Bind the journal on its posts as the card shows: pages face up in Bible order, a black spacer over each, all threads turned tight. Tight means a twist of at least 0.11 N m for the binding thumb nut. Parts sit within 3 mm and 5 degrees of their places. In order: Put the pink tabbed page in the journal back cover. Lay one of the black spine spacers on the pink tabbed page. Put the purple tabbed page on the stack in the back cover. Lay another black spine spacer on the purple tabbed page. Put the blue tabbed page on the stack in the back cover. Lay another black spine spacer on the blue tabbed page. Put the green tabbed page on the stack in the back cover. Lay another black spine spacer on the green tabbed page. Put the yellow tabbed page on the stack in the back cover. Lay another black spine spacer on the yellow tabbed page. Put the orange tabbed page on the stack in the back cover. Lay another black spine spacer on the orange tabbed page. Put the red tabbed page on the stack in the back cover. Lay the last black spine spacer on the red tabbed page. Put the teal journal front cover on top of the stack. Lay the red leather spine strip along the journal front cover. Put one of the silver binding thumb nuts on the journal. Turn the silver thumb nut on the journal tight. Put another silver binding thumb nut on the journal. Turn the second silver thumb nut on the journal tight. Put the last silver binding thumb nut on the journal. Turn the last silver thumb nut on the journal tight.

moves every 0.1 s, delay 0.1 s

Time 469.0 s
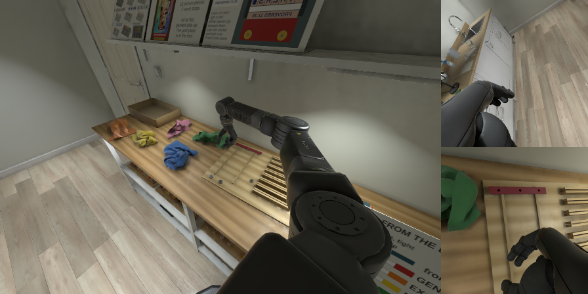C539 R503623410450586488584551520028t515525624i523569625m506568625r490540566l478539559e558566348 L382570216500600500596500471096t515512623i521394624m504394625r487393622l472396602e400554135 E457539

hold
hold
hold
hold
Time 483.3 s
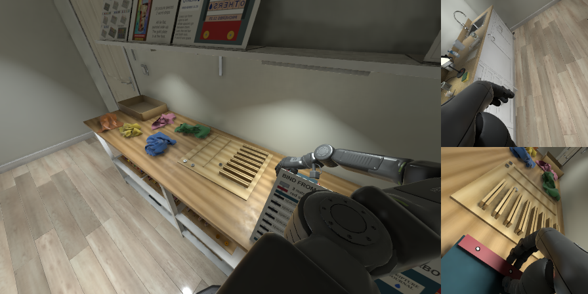C538 R576640367497600504419495558018t515530624i523563626m506562625r490543556l478542551e617557288 L381570216500600500596500471096t515512623i521394624m504394625r487393622l472396602e396554138 E457539

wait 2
R500500501
hold
R499499501
R498499500
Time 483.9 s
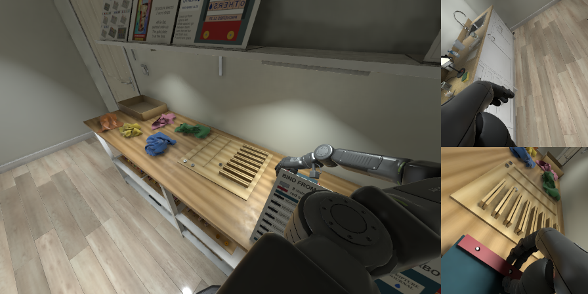C538 R576640367497600504419495558018t515530624i523563626m506562625r490543556l478542551e617557289 L381570216500600500596500471096t515512623i521394624m504394625r487393622l472396602e396554138 E457539

hold
R499499499
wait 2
R499500501t500509498i500496499m500496499
Rt500503499i500499499m500499499
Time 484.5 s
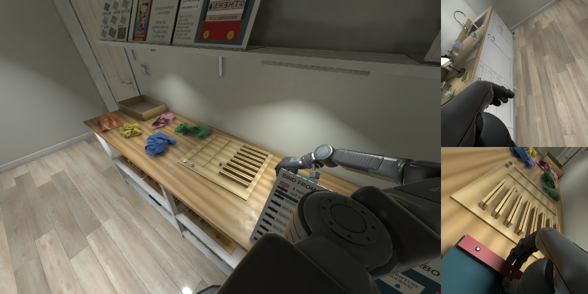C538 R576640367497600504419495558018t515530624i523563626m506562625r490543556l478542551e617557288 L381570216500600500596500471096t515512623i521394624m504394625r487393622l472396602e396554138 E457539

Rt500499500i500501500m500501500
Rt500499500i500501500m500501500
Rt500498500i500502500m500502500
Rt500498500i500503500m500502500
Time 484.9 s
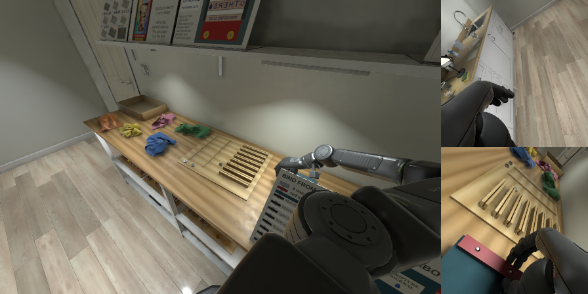C538 R576640367497600504419495558021t515528625i523564626m506564626r490543556l478542551e617557288 L381570216500600500596500471096t515512623i521394624m504394625r487393622l472396602e396554138 E457539

Rt500495500i500505500m500505500r500499501l500499501
Rt500497500r500499502
Ri500502500r500499505l501498505
Rr500499504l501499504
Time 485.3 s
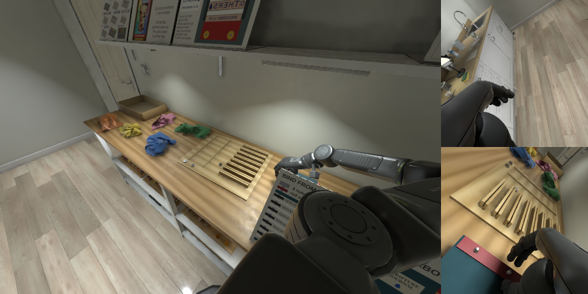C538 R576640367497600504419495558029t515525625i523569626m506568626r490542557l478541551e617557288 L381570216500600500596500471096t515512623i521394624m504394625r487393622l472396602e396554138 E457539

Rr500499507l501499506
Rl500499504
Rr500499505l500499504
Rr500500502
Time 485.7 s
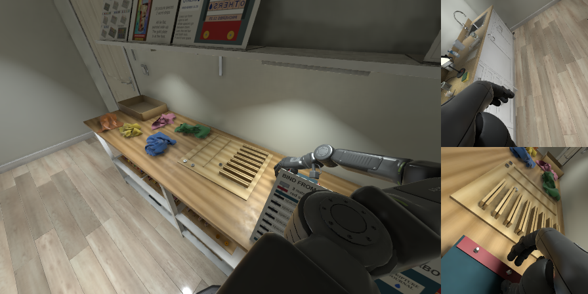C538 R576640367497600504419495558030t515525624i523569626m506569626r490541564l479539558e617557288 L381570216500600500596500471096t515512623i521394624m504394625r487393622l472396602e396554138 E457539

Rr500500501
hold
R499496500
R499490501
R494481503t500501500i500499500m500499500
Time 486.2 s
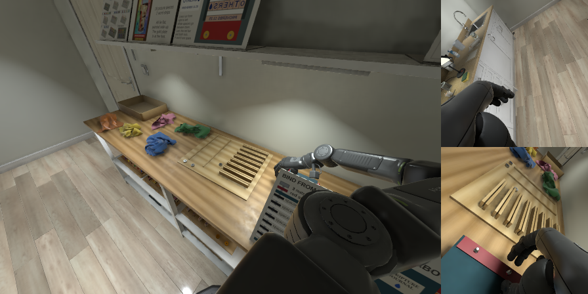C538 R576640367497600504419495558030t515525625i523569626m506569626r490540566l478539560e617557288 L381570216500600500596500471096t515512623i521394624m504394625r487393622l472396602e396554138 E457539

R485474508499500501500
R473476515497502501500
R460487522495503501500
R452499526495504502500
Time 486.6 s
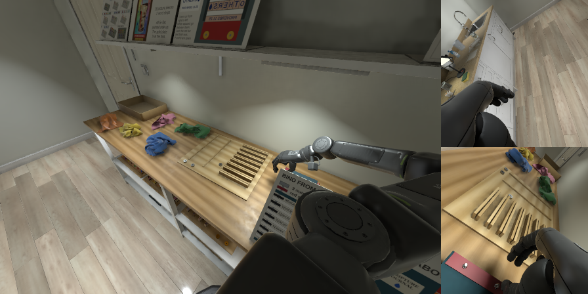C538 R568631371496600502420496560028t515525624i523568626m506568626r490540566l478539560e615551295 L381570216500600500596500471096t515512623i521394624m504394625r487393622l472396602e396554138 E457539

R449504527496504502500
R449504524497504501500
R448503521497505500500
R446503519498506500500
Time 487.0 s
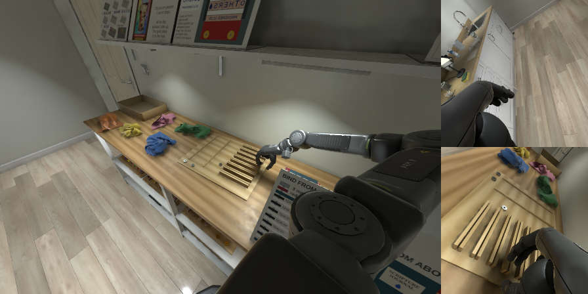C538 R551632380494600496423498563028t515526624i523568626m506568626r490540566l478539560e609551308 L381570216500600500596500471096t515512623i521394624m504394625r487393622l472396602e397554137 E457539

R445503518499507500500
R445503517500507500500
R445502516500507499500
R445502515500507499500
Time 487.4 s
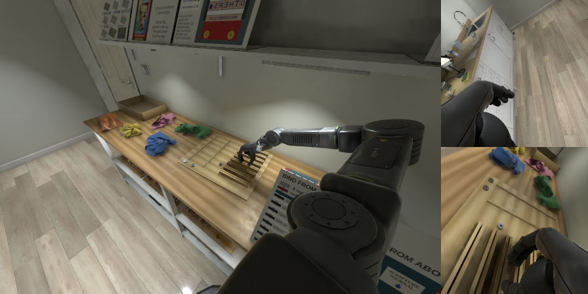C538 R530634387494600495428500570028t515526624i523568626m506568626r490540566l478539560e600554323 L381570216500600500596500471096t515512623i521394624m504394625r487393622l472396602e397554137 E457539

R444501515501508499500
R444501514501508499500
R444501513501508498500
R445501513502507498500e457514527
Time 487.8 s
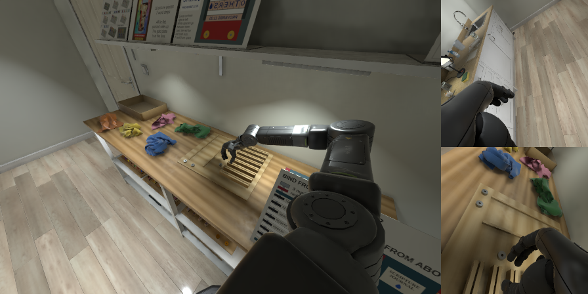C538 R507635393495600495436500577028t515526624i523568626m506568626r490540566l478539560e587561335 L381570216500600500596500471096t515512623i521394624m504394625r487393622l472396602e397554137 E457539

R445501513502507499500e454512525
R445501514502507499500
R445501513501507498500
R445500514501507498500
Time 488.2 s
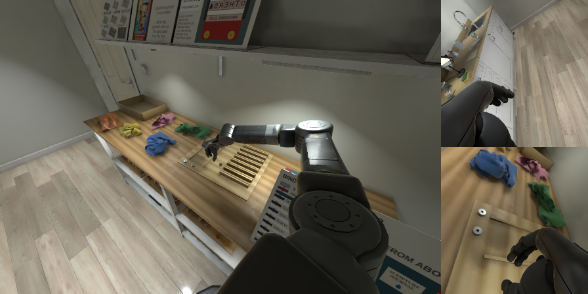C538 R486636398497600497444501583028t515526624i523568626m506568626r490540566l478539560e569567345 L382570216500600500596500471096t515512623i521394624m504394625r487393622l472396602e397554137 E457539

R445500514501507499500
R446502514502507499500
R448504513502506499500e440507505
R456510511502505499500e446506501
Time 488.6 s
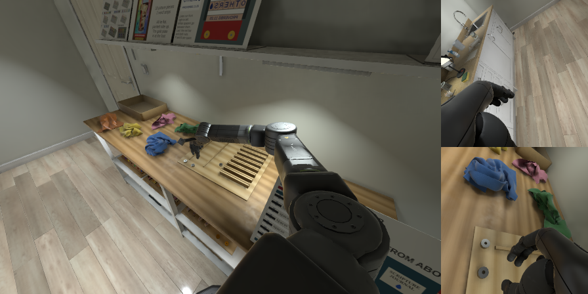C538 R461636405499600499453501588028t515526624i523568626m506568626r490540566l478539560e541573351 L382570216500600500596500471096t515512623i521394624m504394625r487393622l472396602e397554137 E457539

R469516508501504499500
R483520504501502499500
R493516502
R499510501
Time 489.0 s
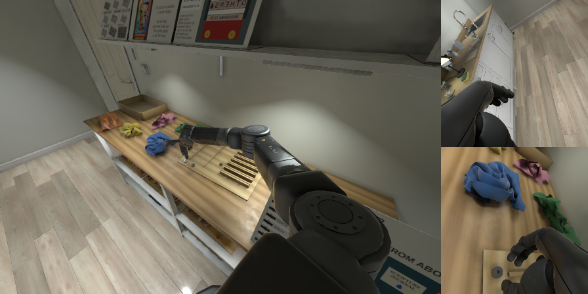C538 R450642407501600499457501590028t515526624i523568626m506568626r490540566l478539560e529575350 L382570216500600500596500471096t515512623i521394624m504394625r487393622l472396602e398554137 E457539

hold
hold
hold
hold
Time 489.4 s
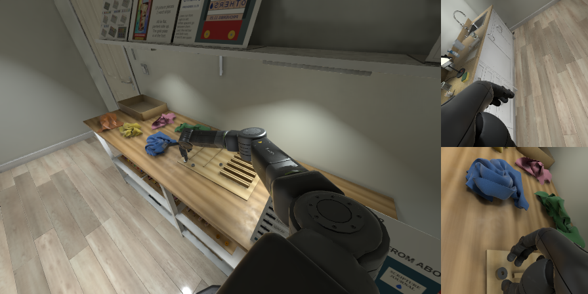C538 R449644408500600500457500590028t515526624i523568626m506568626r490540566l478539560e528576350 L382570216500600500596500471096t515512623i521394624m504394625r487393622l472396602e397554137 E457539

hold
R502500500
R503500500
hold
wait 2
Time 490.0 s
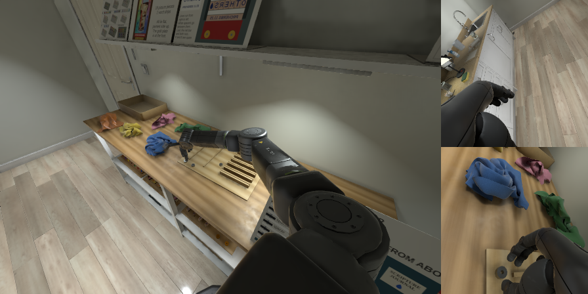C538 R450645408500600500457500590028t515526624i523568626m506568626r490540566l478539560e528576350 L382570216500600500596500471096t515512623i521394624m504394625r487393622l472396602e397554137 E457539

R500502498
R499505497
R498509497500500501500
R499511498
R499510499
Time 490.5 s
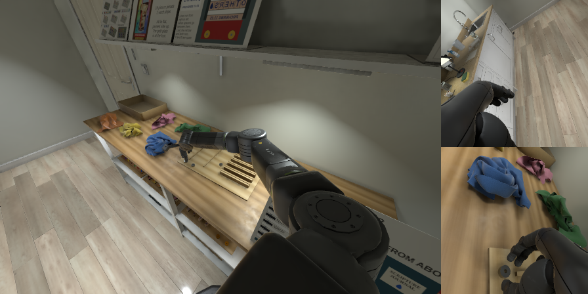C538 R449647407500600500457500590028t515526624i523568626m506568626r490540566l478539560e528577349 L382570216500600500596500471096t515512623i521394624m504394625r487393622l472396602e397554137 E457539

R500507500
hold
hold
hold
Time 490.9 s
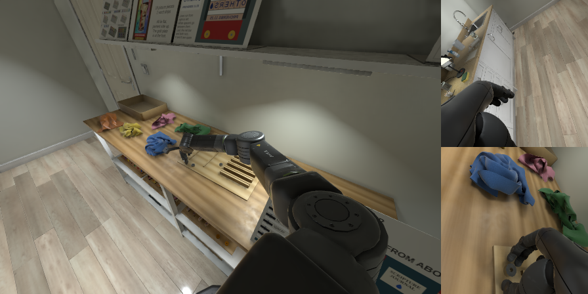C538 R449650407500600500457500590028t515526624i523568626m506568626r490540566l478539560e527579349 L382570216500600500596500471096t515512623i521394624m504394625r487393622l472396602e397554137 E457539

Rt500505500i500494500m500494500
hold
Rt500505500i500494500m500494500
Rt500505500i500494500m500494500
Rt500505500i500494500m500494500
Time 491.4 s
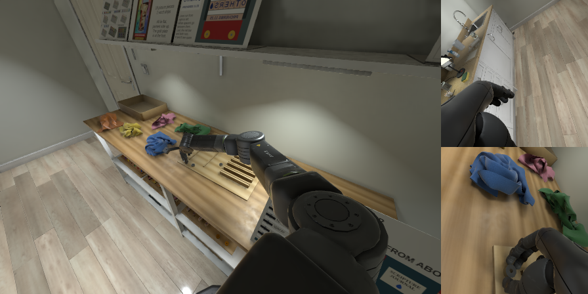C538 R449650407500600500457500590018t515530625i523563626m506563626r490540566l478539560e527579349 L382570216500600500596500471096t515512623i521394624m504394625r487393622l472396602e398554137 E457539

Rt500501499i500498499m500498499
Rt501506498i500497498m500498498l500500499
Rt501511497i499496498m500496497r500500497l501500497
Rt501512497
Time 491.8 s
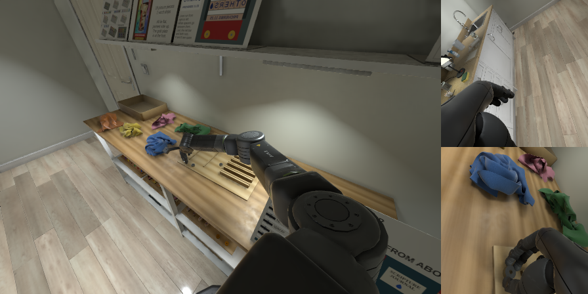C538 R449650407500600500457500590015t515530625i524560625m506560626r490540566l478539560e527579349 L382570216500600500596500471096t515512623i521394624m504394625r487393622l472396602e398554137 E457539

Ri499495499r500500497
Rm500495498r500500497l501501497
Ri499494498
Rr500500497
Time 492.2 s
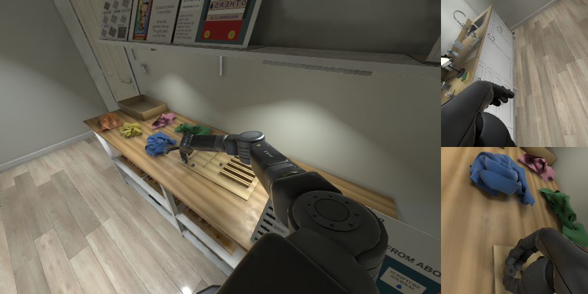C538 R449650407500600500457500590013t515532624i524560626m506560625r490540562l479539556e527579349 L382570216500600500596500471096t515512623i521394624m504394625r487393622l472396602e397554137 E457539

R501498499r500500497l500500498
R502493499
R505487499500499500500r500501497l500500498
R515480495500494500500
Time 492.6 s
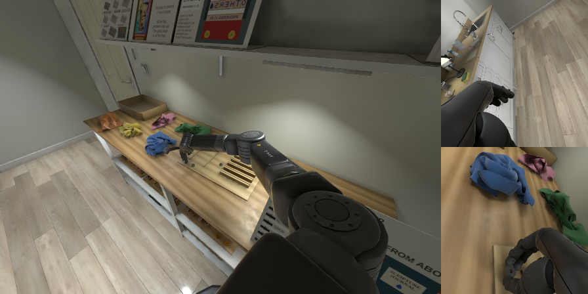C538 R449649407500600500457500590013t515532624i524560625m507560625r490540559l479540553e527579349 L382570216500600500596500471096t515512623i521394624m504394625r487393622l472396602e398554137 E457539

R528478491500489500500
R541481488500484500500r499501499l500501499
R547488486499482500500e557485499
R550493485499481500500e556485495
